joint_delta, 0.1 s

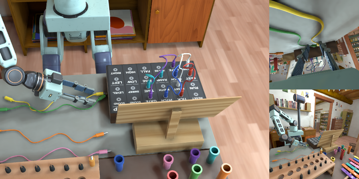R joints 51 58 35 108 26 53 42, 441 62 22, -6 85 -53, -100 -7 0, 42. Torso joints 263. Base. Camera 1192 105 933, -64 11 -76, 11 99 5

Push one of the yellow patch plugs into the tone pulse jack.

R500500500500500500500501 B500500500
